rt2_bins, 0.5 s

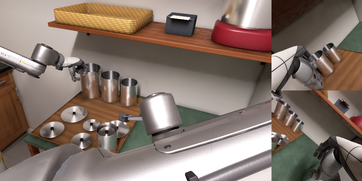R 531 -60 302, 19 6 -98, 82 53 19, 40, tips 14 23 134, 25 78 136, 6 78 135, -11 79 131. L 544 498 246, 27 4 -96, -95 -13 -27, 6, tips 17 -34 123, 18 -67 123, 7 -47 80, -11 -44 71. Base. Camera 153 -344 733, 58 62 -52, 75 -66 5

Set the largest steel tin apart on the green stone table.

0 183 100 114 139 121 60 158 128 128 128 128 128 128 128 128 128 128 128 128 128 128 128 128 128 128 239 128 128 128 128 128 128 128 128 128 128 128 128 128 128 128
